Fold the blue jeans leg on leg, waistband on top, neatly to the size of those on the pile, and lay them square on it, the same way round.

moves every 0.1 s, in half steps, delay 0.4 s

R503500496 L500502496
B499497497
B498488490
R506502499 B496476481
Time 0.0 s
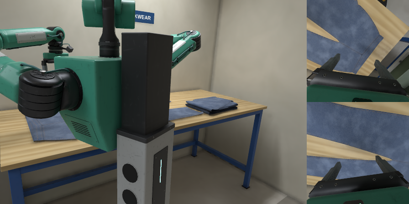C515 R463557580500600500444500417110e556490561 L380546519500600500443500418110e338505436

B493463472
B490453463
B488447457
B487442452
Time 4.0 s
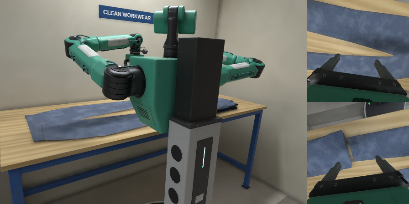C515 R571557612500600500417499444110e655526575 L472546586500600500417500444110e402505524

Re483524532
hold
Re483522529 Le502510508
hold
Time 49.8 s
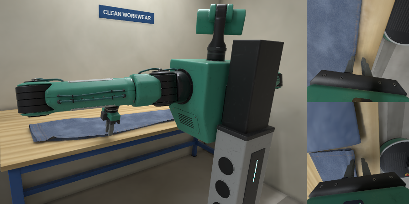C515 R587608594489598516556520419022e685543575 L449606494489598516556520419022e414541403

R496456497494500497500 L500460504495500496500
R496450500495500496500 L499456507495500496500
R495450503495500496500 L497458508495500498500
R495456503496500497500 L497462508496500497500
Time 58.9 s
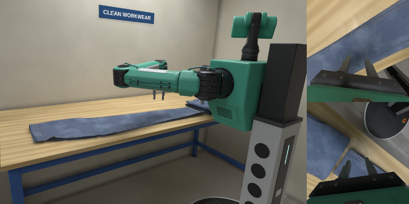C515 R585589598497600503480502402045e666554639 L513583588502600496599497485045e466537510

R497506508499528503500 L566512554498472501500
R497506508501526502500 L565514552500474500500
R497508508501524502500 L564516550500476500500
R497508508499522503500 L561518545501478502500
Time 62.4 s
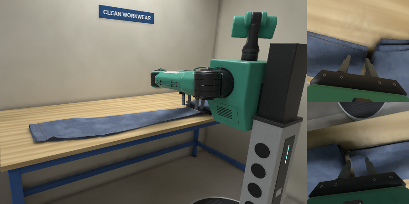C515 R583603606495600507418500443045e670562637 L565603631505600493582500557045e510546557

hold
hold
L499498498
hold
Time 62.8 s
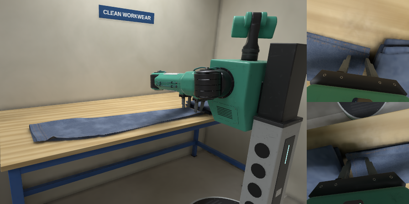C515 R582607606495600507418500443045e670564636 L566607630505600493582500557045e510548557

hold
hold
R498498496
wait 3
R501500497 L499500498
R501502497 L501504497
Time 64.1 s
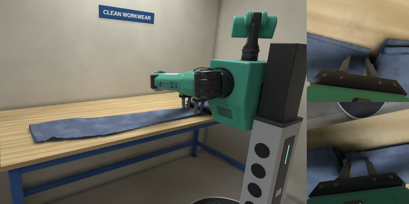C515 R582608606494600507418500443045e670564636 L566608629505600493582500557045e510548557

R499506498
R499506498
R499506498
L501506497
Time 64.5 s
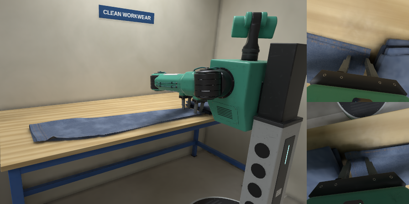C515 R582609606494600507418500443045e670565636 L566610629505600493582499557045e510549557

hold
R499506498
hold
hold
R499504498500500500497 L500506496500500500497
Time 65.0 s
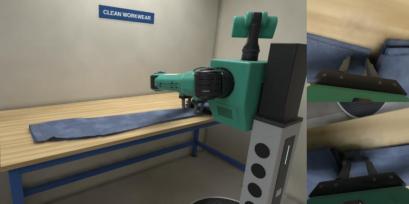C515 R582610606495600508418500443045e670566636 L566610629506600493582499557045e510549557

R496504497 L497506495
R495506496498500501497 L497506495498500501497
R495506496 L495504494
R495504496500500500497 L495506494498500501497
R495504494 L495506494
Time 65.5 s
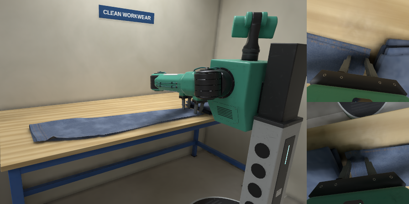C515 R582610606495600508418500443042e669566636 L566610629506600494582499557043e509549556

R495506494498500501497 L495506494500500500497
L494506492
R497504495500500500497 L494504492498500501497
R495506494 L494506492
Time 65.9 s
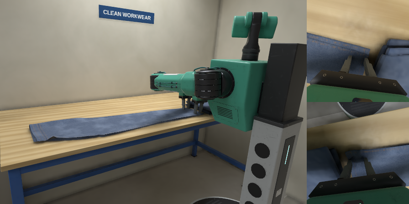C515 R581610606495600508418501443037e668566636 L565610629505600493582499557038e509549556

R495506494498500501497 L495506494498500501497
R495504494 L495506494
R495504494498500501497 L494506492498500501497
R495506494 L492506493
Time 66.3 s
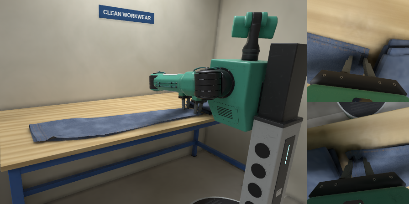C515 R580610605495600508418501443033e667566636 L564610628505600494582499557033e508549556

R495506494501500502497 L492506493500500500497
R495506494
R496504493500500500497 L494506492498498501497
R496506493 L492506493
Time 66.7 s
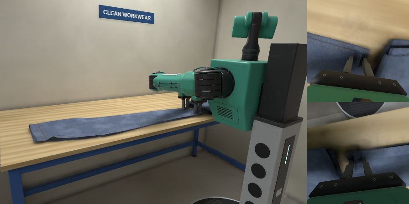C515 R579610605495600507418500443028e666566636 L564610628505600493582499557029e507549555

R495506494498500501497 L492508493498500501497
hold
R498506496498500501497 L495506496498500501497
hold
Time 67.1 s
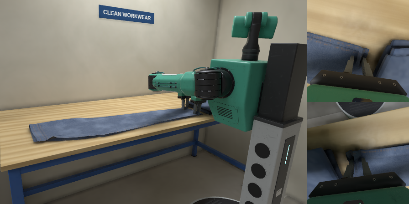C515 R579610604495600508417501444024e665566636 L563610627506600494582499557025e506549555

R501506497500500500497 L496506497498500501497
hold
R501506497500500500497 L497506495500500500497
hold
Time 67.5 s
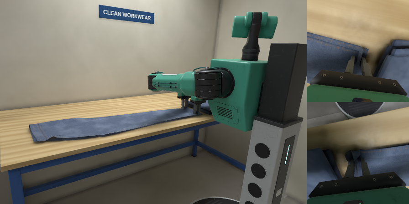C515 R578610604495600507417500444020e665567636 L563610627506600493582499557021e506549554

R498506496500500500497 L496508497499500503497
hold
R501506497499500498497 L498506496498500501497
hold
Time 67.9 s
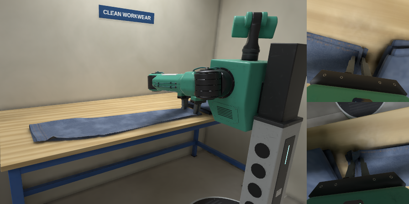C515 R578610604495600508418500443017e665567636 L562609627506600494582498557019e506549554

R501506497500500500497 L496508497500500500497
hold
R501506497500500500493 L495506496500498500492
R499506498500500500493 L495506496500498500492
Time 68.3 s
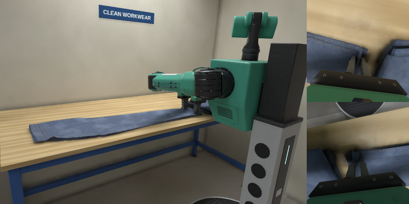C515 R578610604495600508418500443014e665567636 L563609627506600493582499557017e506549555

R498506496 L495508496498500501493
L495506496498500501493
R498506496 L495506496500500500494
L495506496501500502494
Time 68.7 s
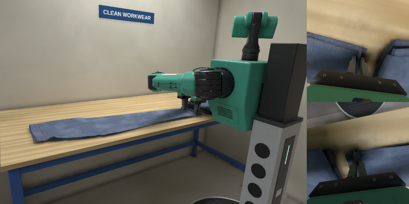C515 R578610604495600508418500443007e665567636 L562609627506600493582499557013e506549554

R498504496 L495506496501500502494
L495506496
hold
hold
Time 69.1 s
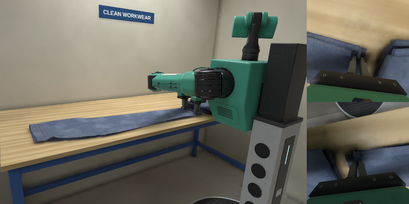C515 R578610604494600508417500444007e664567636 L562609627506600493582499557012e506549554

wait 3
R497500495 L495502496
R497496495499500498500 L493498495
R496490493 L490492494
R495482491499498498500 L490484494499500498495
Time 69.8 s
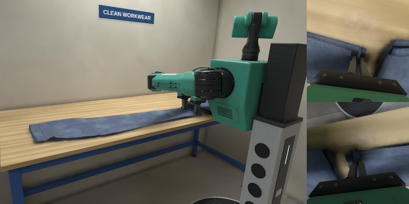C515 R578610604495600508417500444007e664567636 L562609627506600494582499557011e505549554

R494472489501498497500 L492476493
R494466488 L489470492502498499500
R490462485501500497500e471466508 L486462489503498496500
R485458485502500495500e464446514 L481456485
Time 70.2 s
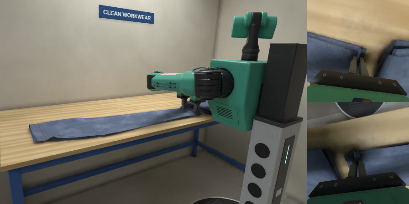C515 R577609603495600508418501443006e663566636 L561608626506600493582499557008e504549554

R479450482502500495500e456444511 L476452483503500496500
R478448480502500495500e453434509 L473450482503500496500
R473446478503498494500e445416506 L471448479504500495500
R469446475504500495500e445426502 L467446476504500495500
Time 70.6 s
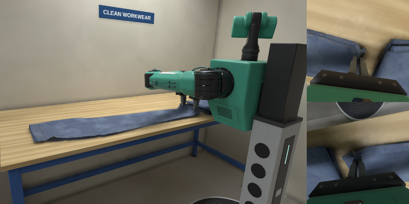C515 R575601601497600508418503443006e658562637 L559601625508599494582497557008e501546552

R467448472503500496500e446438496 L465446475504500495500
R468452474502500495500e447436494 L465450475503500496500
R469456475502500495500e449440488 L465456475503500496500
R471462474503500496500e455444487 L468458478503500496500
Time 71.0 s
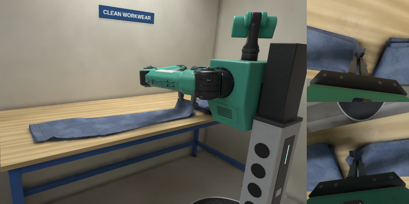C515 R570590597501599511418507443006e648547640 L553591621511599496582493557008e494542547

R474470475503500496500e461446486 L471466479503500496500
R476472481e466460486 L476470483
R482480482501500497500 L481480485502500499500
R486484487 L486482489
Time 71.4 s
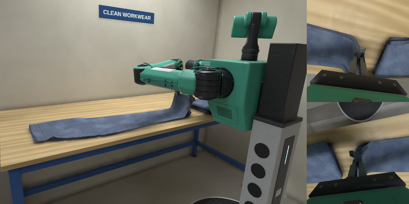C515 R562580592504599513418511443006e637533638 L546581616514599498582489557008e487538541

R490490489 L489488492502500499500
R494492492 L490490494
R497494495
hold
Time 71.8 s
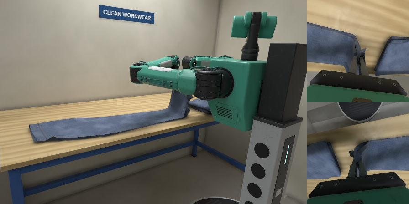C515 R557575589506599515419514443006e629524635 L541576612516599499581487557008e482536536

hold
hold
L500496500
hold
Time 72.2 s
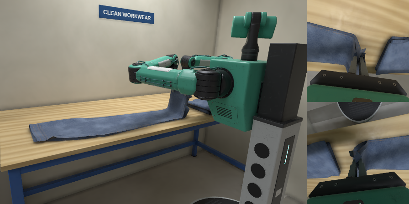C515 R556574588506599514419513443006e626523634 L539574611516599499581487557008e481535534

hold
B500506500
B500517500
B500531500
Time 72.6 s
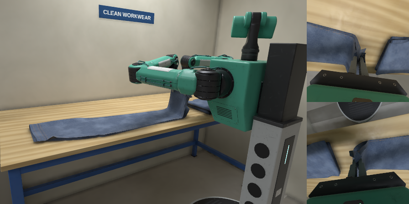C515 R556574588506599514419513443006e626523634 L539574611516599499581487557008e481535534

B500543500
B500552500
B500558500
B500562499
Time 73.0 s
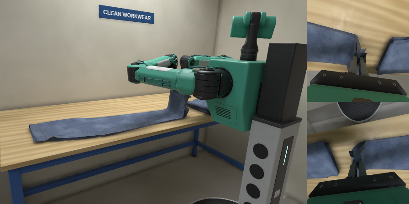C515 R553574586506599514419513443006e624523633 L536574609516599499582488556008e478535532

B501562499
B501559500
B500553501
B500545500
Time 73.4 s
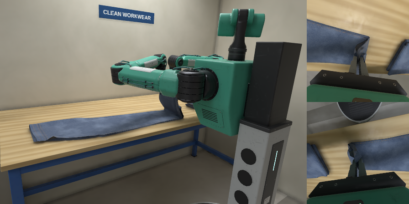C515 R533574572506599514419513443006e606523620 L516574595516599499581487557008e460535520

B500534500
L506498503 B500521500
B500508500
hold
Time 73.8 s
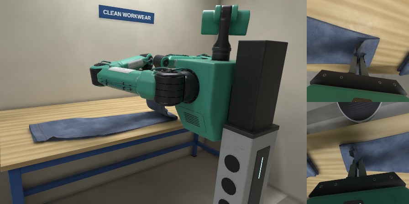C515 R512574558506599515419514444006e585523606 L495574581517599500581487556008e439535506

hold
hold
hold
hold
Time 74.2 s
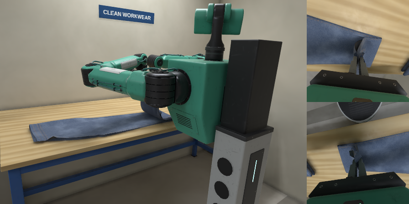C515 R506574553506599515419514444006e577523600 L489574577516599500581487556008e431535500

hold
R502498499 L502498499500500500500
hold
hold
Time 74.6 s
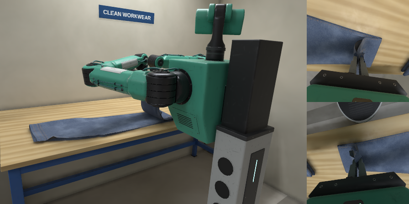C515 R506574554506599514419513444006e577523600 L489574577516599499582487556008e431535500

hold
R500502496 L498500496
R496506493502500499500 L495504494502500499500
R492508488 L491508491
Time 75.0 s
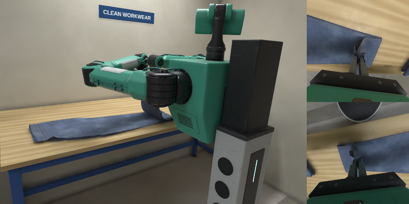C515 R506574554506599514419513444006e577523600 L490574577516599499582487556008e431535500

R488510486501500497500 L487510489504500498500
R484514486503500496500 L484514486504500498500
R479520482504500495500 L477520482504500495500
R475526477504500495500 L473526478504500495500
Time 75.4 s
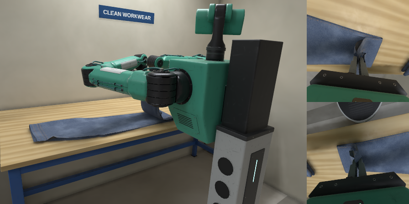C515 R505575553507599515419514444006e576523600 L489575576517599500581486556008e430536499

R470530473503500494500 L469530475506500495500
R466534470505500493500 L466534473505500493500
R464540469505500493500 L462536470505500493500
R462540470505500493500e444508466 L460538471505498493500
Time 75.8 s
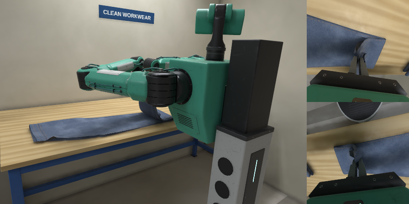C515 R501579550509598517419518444006e570525598 L485579573520598502581483556008e427539495

R465540471505500493500e443486460 L463540472507500492500
R467538472506500495500e448484460 L467538475505500493500
R469534475506498495500e455506465 L469536475506500495500
R474530480503498494500e462518470 L472530481504500495500
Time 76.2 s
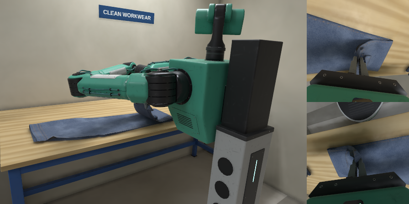C515 R493587544515597521420524445006e558528592 L477587568525597506580476555008e421545484

R480526483502500495500 L478526484504500495500
R486520487503500496500 L485518488503500496500
R490514489 L488514490
R493510490502500499500 L493508495502500499500
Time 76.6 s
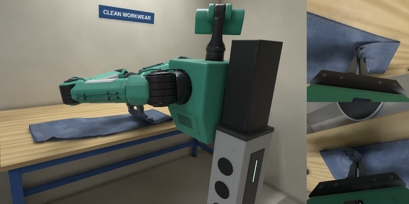C515 R486595539520595525422531446006e546527583 L469596562530595510578470554008e416551473

R495508494 L495508496
L498504496502500499500
hold
hold
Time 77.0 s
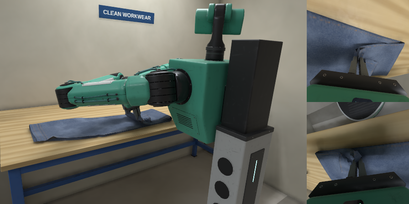C515 R482600536522594526423534446006e541529579 L465600560532594511578467554008e414554467

hold
hold
R501500497 L500498500
R500504496498500501500 L497502499499498503500
R497508495497500504500 L494506497498498505500
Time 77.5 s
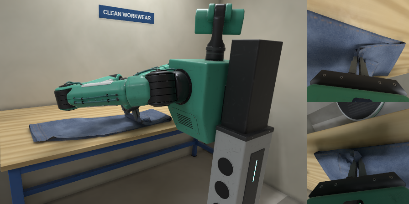C515 R481601536523594527423534446006e540530577 L465601559533594512577466553008e414555466

R495512494496500505500 L492508493497500506500
R493514490496500505500 L492510493497500506500
R493514490496500505500 L490512494497498506500
R496512493496500505500 L493508495497498506500
R498506496497500504500 L495504496
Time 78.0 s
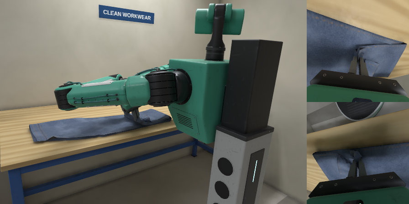C515 R480602535522594526422533446006e539531577 L464602559532594511577467554008e414554466

R501502497
hold
L500500500
hold
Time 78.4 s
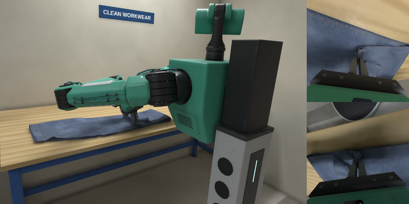C515 R479605534519595523421529445006e539534577 L462604558528595509578471555008e414554466

hold
R504498498497500504540 L500498500498500505540
R504496498495500507540 L500498500496500509540
R504496500492502511540 L503498501493500513540
R504496500488502515527 L504496500489500517528
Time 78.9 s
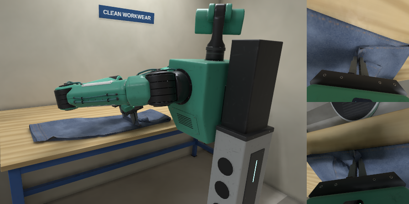C515 R478606534518596523421528445006e539534577 L462604557528596509578472555008e414554465

R504494500485500519500 L505494502486502521500
R505492502484500522500 L504494503483502524500
R505494502484500522500 L503496501484500522500
R504494500485500519500e541508531 L504496500487500518500
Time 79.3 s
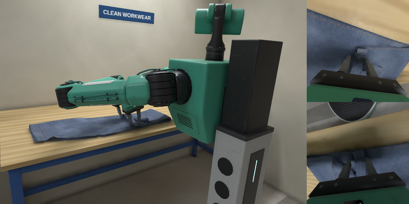C515 R478606533513597520420522445052e542535580 L462604558523597506580478556052e414553468

R502496499491500514500 L504496498491500514500
R502496499496500509500 L502496499494500510500
R502496499497500504500
R504498498
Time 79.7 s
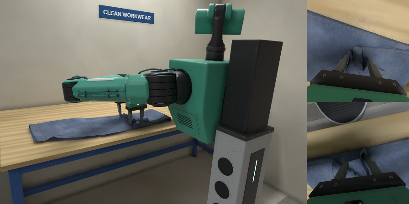C515 R479605534498600509418503443060e551537587 L462604558507600495582497557061e417549477

hold
hold
hold
hold
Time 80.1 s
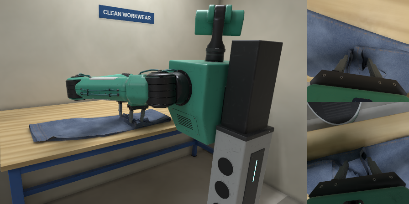C515 R479604534491599504418495443060e555538590 L462603558500599490582506557061e419548481

L504498500
R504500500
L504498500
hold
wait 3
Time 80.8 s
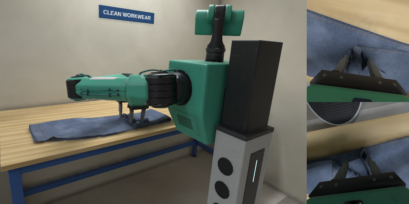C515 R479604534491600504418495443060e555538590 L462604558500599490582506557061e419548481

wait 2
R500498500 L500502500
R497498499 L497506499
R496500497 L495508498
R495500496 L493508499
R494500492 L492506497499500498500e499496498
R491498491 L492502493e497494495
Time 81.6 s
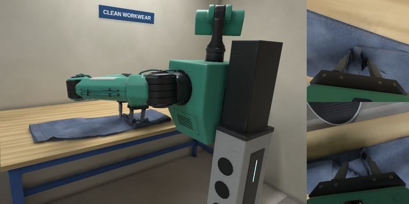C515 R479604534491600504418495443060e555538590 L462604558500599490582506557061e419548481

R485500488 L487498489e494502483
R481500485 L481498485e491506478
R474500480 L474496480e489496479
R470500477 L472496476
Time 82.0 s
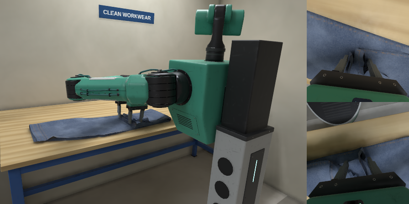C515 R477605533491600504418495443060e553538589 L460606558501599489582506557061e419548480

R469496475 L467492475
R467496475 L464492474
R466496473 L462492470
R466496473 L461492468
